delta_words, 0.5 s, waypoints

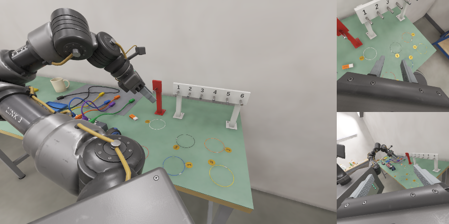R 358 88 18, -69 7 73, 73 13 67, 110. L -67 251 475, 56 80 23, 38 1 -93, 44. Camera 509, 0 56 83, 100 0 0

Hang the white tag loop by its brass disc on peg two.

R right 0 L left 48 down 134 away 110 tipaway 14 cw 21 tipleft 20
